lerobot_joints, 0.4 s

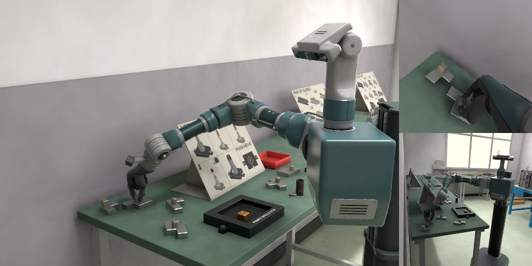R joints 104 51 -122 85 -119 62 -94, 648 -343 38, 0 0 -100, 77 -64 0, 6, tips 15 31 124, 16 60 125, 6 43 72, -10 40 64, -21 39 59. Torso joints 648. Base. Camera 298 1065 610, 9 -97 -23, -100 -9 -1
{"j1.pos": 103.7, "j2.pos": 50.9, "j3.pos": -121.8, "j4.pos": 85.3, "j5.pos": -119.1, "j6.pos": 61.9, "j7.pos": -93.6, "grip.pos": 6, "thumb_x.pos": 15.1, "thumb_y.pos": 31.1, "thumb_z.pos": 123.6, "index_x.pos": 16.2, "index_y.pos": 59.9, "index_z.pos": 124.9, "middle_x.pos": 6.1, "middle_y.pos": 43.4, "middle_z.pos": 72.3, "ring_x.pos": -9.8, "ring_y.pos": 40.2, "ring_z.pos": 64.2, "little_x.pos": -21.1, "little_y.pos": 39.4, "little_z.pos": 58.5, "t1.pos": 647.8, "forward.pos": 0.0, "left.pos": 0.0, "turn_left.pos": 0.0}

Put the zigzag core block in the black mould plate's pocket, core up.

{"j1.pos": 105.4, "j2.pos": 51.4, "j3.pos": -121.2, "j4.pos": 86.1, "j5.pos": -118.1, "j6.pos": 63.5, "j7.pos": -94.8, "grip.pos": 0, "thumb_x.pos": 19.1, "thumb_y.pos": 62.1, "thumb_z.pos": 110.6, "index_x.pos": 21.9, "index_y.pos": 30.5, "index_z.pos": 110.2, "middle_x.pos": 6.2, "middle_y.pos": 43.4, "middle_z.pos": 68.0, "ring_x.pos": -9.8, "ring_y.pos": 40.2, "ring_z.pos": 59.6, "little_x.pos": -20.1, "little_y.pos": 39.4, "little_z.pos": 55.5, "t1.pos": 647.9, "forward.pos": 0.0, "left.pos": 0.0, "turn_left.pos": 0.0}
